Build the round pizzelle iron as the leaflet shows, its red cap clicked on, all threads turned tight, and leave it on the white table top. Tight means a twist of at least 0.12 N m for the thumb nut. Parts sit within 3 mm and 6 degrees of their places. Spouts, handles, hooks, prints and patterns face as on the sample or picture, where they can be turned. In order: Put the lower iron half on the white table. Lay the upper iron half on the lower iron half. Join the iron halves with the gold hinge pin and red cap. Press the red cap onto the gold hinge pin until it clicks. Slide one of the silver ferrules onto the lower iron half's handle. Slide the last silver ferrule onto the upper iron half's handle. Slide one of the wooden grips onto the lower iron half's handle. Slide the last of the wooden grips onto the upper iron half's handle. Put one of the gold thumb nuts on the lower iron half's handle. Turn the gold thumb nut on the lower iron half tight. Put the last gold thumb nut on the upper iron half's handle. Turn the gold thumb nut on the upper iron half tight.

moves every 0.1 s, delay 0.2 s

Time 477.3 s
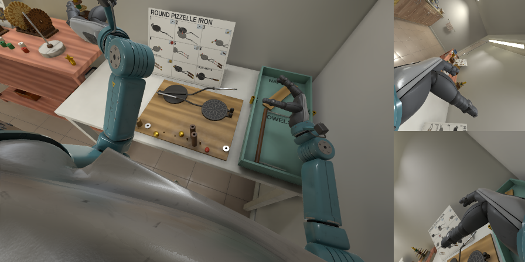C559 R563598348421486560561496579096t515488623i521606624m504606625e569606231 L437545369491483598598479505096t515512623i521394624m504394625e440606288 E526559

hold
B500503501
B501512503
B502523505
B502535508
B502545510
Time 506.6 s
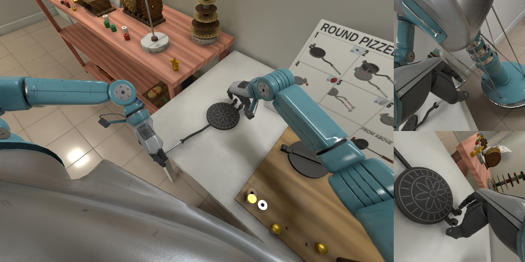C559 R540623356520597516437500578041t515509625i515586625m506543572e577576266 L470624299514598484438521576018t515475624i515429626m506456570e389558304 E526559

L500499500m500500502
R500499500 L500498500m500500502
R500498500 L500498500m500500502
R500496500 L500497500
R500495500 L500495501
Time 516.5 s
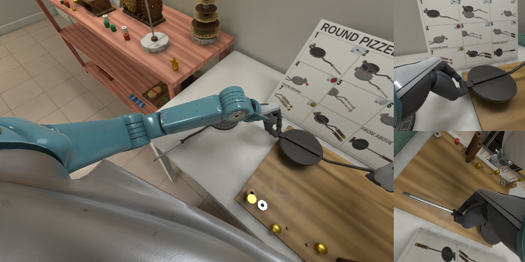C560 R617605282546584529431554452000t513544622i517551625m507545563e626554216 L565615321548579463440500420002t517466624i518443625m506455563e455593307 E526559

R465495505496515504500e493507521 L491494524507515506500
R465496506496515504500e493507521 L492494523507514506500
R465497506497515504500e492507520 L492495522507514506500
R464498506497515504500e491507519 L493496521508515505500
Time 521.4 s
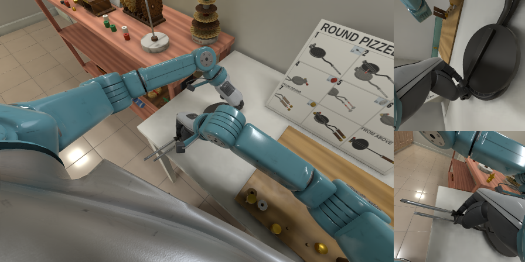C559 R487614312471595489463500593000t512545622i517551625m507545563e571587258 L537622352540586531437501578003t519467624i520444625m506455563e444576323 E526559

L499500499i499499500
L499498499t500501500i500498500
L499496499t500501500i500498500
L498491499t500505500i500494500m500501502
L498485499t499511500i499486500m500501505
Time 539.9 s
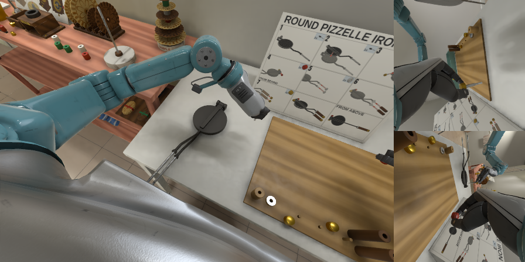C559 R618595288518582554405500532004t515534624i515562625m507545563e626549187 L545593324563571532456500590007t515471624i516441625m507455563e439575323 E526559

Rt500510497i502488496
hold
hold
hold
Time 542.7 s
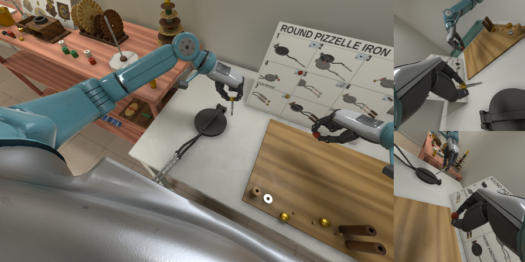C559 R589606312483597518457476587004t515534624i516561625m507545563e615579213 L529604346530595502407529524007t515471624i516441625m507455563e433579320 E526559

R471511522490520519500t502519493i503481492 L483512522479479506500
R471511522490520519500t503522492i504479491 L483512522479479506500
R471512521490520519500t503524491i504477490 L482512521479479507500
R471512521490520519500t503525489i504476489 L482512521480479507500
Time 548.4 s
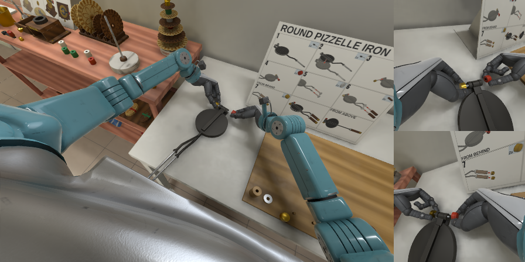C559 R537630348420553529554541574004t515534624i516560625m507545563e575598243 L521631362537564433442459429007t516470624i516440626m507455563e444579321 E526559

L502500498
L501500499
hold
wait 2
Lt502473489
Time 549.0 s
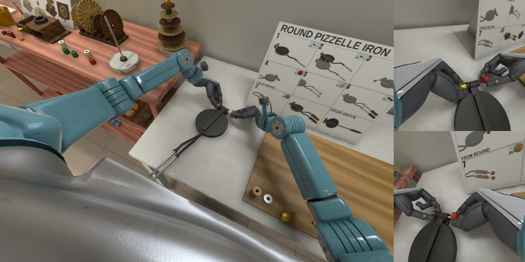C559 R537630348420553529554541574004t515534624i516560625m507545563e575598243 L522631360537564433442460429007t516470624i516440626m507455563e444580321 E526559

hold
hold
R498501498505501496500
R497503497509502492500
R496503497509502491500
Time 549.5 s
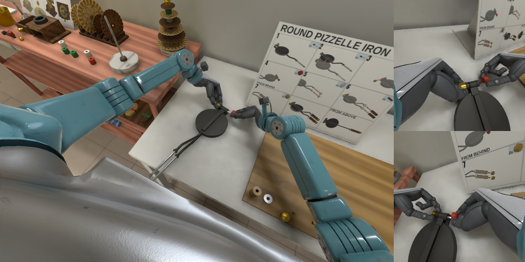C559 R537630348421553530554540574004t515534624i516560625m507545563e575598243 L522631360537564433442460429007t516470624i516440626m507455563e444580321 E526559

R496502499507502493500
R496501501
R496500502
R497499503
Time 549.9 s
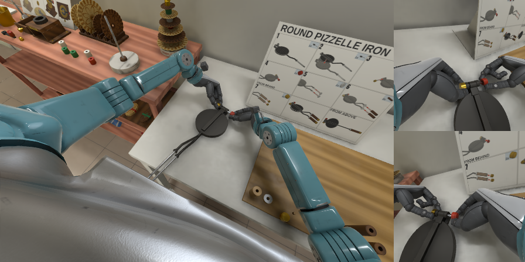C559 R536632347428558538560525576004t515534624i516560625m507545563e572601239 L522631360537564433442460429007t515470624i516440626m507455563e444580321 E526559

R498500502
R499500501
hold
hold
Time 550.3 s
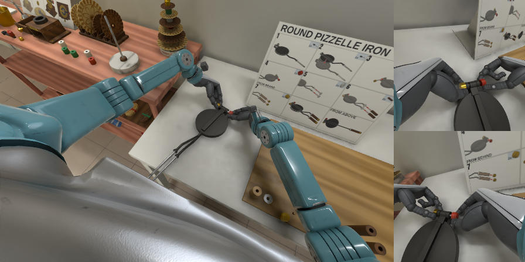C559 R535632348428557539560524576004t515534624i516560625m507545563e571601239 L522631360537564433442460429007t515470624i516440626m507455563e444580321 E526559

R499500501
R497500502
R497500503
R497500503
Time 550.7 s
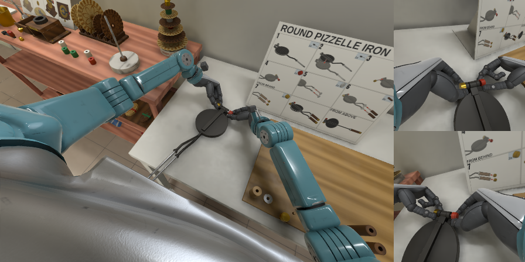C559 R534632349428557539560524576004t515534624i516560625m507545563e571601240 L522631360537564433442460429007t515470624i516440626m507455563e444580321 E526559

hold
Rt501514496i502487496
Rt502517494i503484494
Rt502520493i503481493
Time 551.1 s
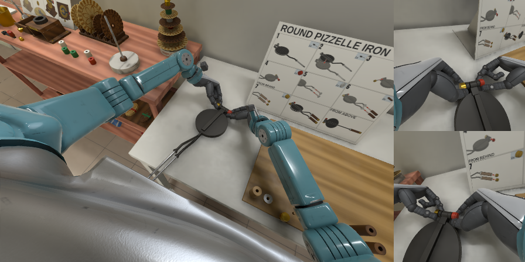C559 R534632350428557539560524576004t515534624i516560624m507545563e570601241 L522631361537564433442460429007t515470624i516440626m507455563e444580321 E526559

Rt503522492i504479492
Rt502511497i502490497 Lt501486496i502514495
Rt500499500i500501500 Lt501500500i500501500
Rt500499500i499501500 Lt500501500i500499500
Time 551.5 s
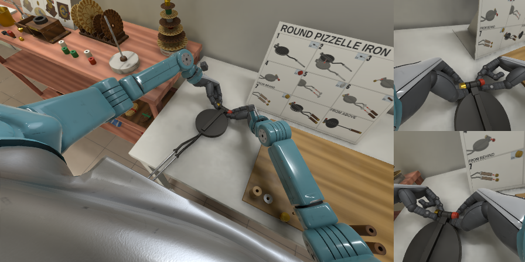C559 R534632350428558539560524576003t514535624i517560625m507545563e570601241 L522631361537564433442460429007t515470624i516440626m507455563e444580321 E526559

Rt500498500i499502500 Lt500501500i500499500
Rt501498500 Lt500501500i500499500
R499500500t501498500i500502500 Lt500502500i500498500
Rt501498500i500502500 Lt500505500i500494499m500502503
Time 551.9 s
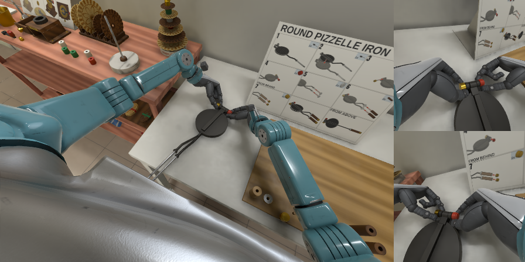C559 R534632350428557539560524576007t514532624i516562625m507545563e570601241 L522631360537564433442460429010t515472624i515438626m507455563e444580321 E526559

Lt500504500m500502505
Rt500498500i500499500 Lt500501501i500497500m500501507
Ri500499500 Lm499500506
R502500498t500498500 L498500502t500498500m499499505
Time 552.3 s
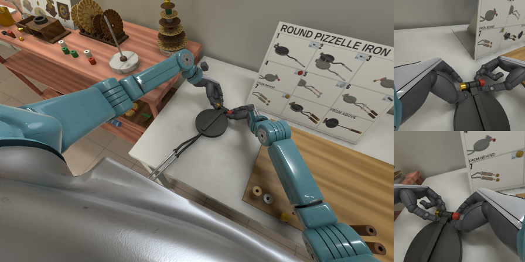C559 R533632350428557539560524576009t514531624i516564625m507545563e570601241 L522631360537564433442460429016t515476624i515432625m507457568e444580321 E526559

R506499495t500497500 L494500504
R509499493t500498500 L491500506m500500502
R511498492m500500502 L490500506m500500502
R509499494t501499500i500502500m500500504 L493500505
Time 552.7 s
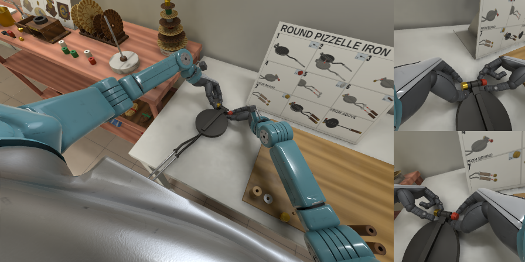C559 R535631348428557539560524576011t514528624i516564625m507545563e571601239 L520631362537564433442460429014t515474624i515432626m506457573e443580321 E526559

Rm500499504 L497500503
Ri499502500m500499507
R500500500m500500504 L500500500
Rm499501504 Li499500499
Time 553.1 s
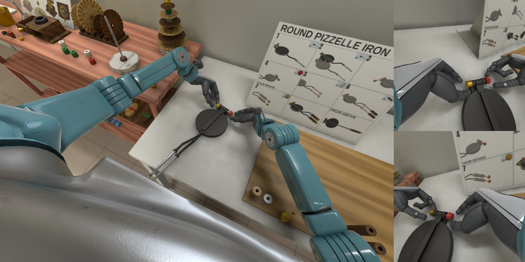C559 R538631346428557539560524576012t515528624i516565625m507544567e573602237 L518631363537564433442460429014t515474624i516433626m506457574e443579321 E526559

Rt500501501i500498501m499500504 Lt500498500i499504499
Rt500503501i500496501 Lt500496500i500505500
Rt500504500i500495500
Rt500505500i501492500m500500501 Lt500496500i501504500
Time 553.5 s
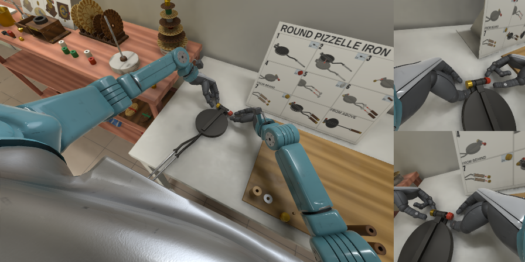C559 R538631346428557539560524576012t515528624i515566626m506544573e573602237 L518631363537564433442460429012t515473624i515434625m506457574e443579321 E526559

Rt500505500i501493500 Lt500497500i501505500
Rt500504500i501493500 Lt500497500i500505500
Rt500504500i501493499 Lt500496500i500505500
Rt500505500i501494499 Lt500496500i500505500
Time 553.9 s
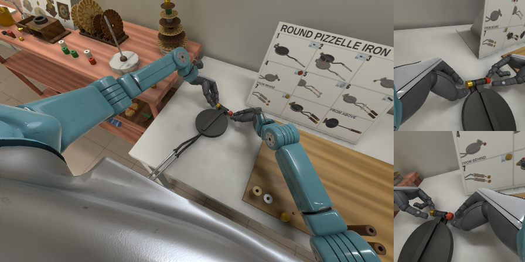C559 R538631346428557539560524576001t515534624i516557626m506544574e573602237 L518631363537564433442460429004t515468624i516441626m506457574e443579321 E526559

Lt500496500i501505500
Rt500505500 Lt500496500i501505500
Rt500505500 Lt500496500i501505500
Rt500503499i500497499 Lt499496500
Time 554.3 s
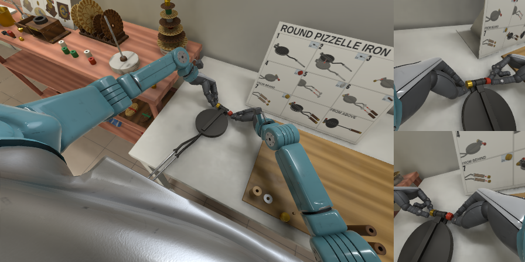C559 R538631346428557539560524576000t515538625i517552626m506544574e573602237 L518631363537564433442460429000t516464624i516446626m506457574e443579321 E526559

Rt500505498i501494498m500500498 Lt500496500
R498500501t500504498m500500497 L501500499t500495500
R497500502m500500497 L503500498t500495499i500504499m500500499
R496500503m500500497 L504501496i500503499m500500497
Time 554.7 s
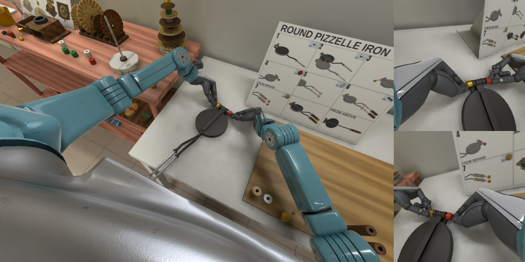C559 R538631346428557539560524576000t515540624i517551625m506544573e573602237 L518631363537564433442460429000t515461625i517449625m506457574e443579321 E526559

R496500504m500500497 L505501496
R494499505 L506500495t501493497i501507497
R493499505t501507498i501493498 L508500493t502486495i503514495m500500497
R491499505t502515495i502487495m500500499 L509500491499501499500t502481492i503519492
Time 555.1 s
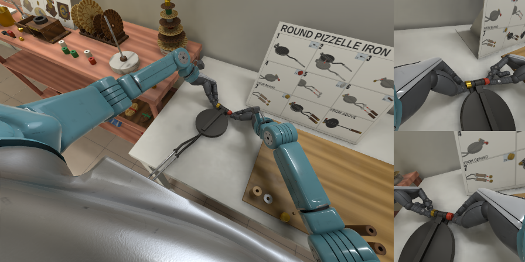C559 R537631347428558539560524576000t515539624i517550625m506544569e572601238 L519631363537565433443460429000t515460625i517449625m506456572e443579321 E526559

R489498506t502520492i503483492m500500497 L511500490i503519492m500500497
R487497507t503521492 L513500488t500495499i498504499m500500497
R487497507m500500497 Lm500500499
Rm500501497 Lt502495499i501502499m500500501
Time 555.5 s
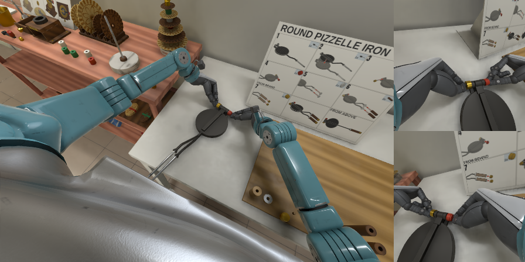C559 R537632348429558539561524576000t513539624i517548624m506544567e572601239 L519631363537565434443460428000t514459624i517451625m506456568e443580321 E526559

Lt502498499i500499500m500500504
Rt504518494i502486494 Lm500500505
Rt503513496i501491496
Rt503508498i500495498m500500502 Lt502491498i501504499
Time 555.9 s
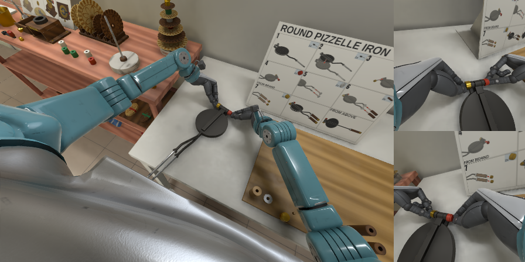C559 R537632348429559538561524575000t513539624i518548624m506545564e571601240 L519631363537566434444460428000t514462625i517451625m506457570e443580321 E526559

Rm500499503 Lt502488497i501506498m500500499
Rm500499504 Lt502490498i501505499m500500498
R489497503 L510501490t502492498
R492497501m500500502 L506501493t502494498i501503499
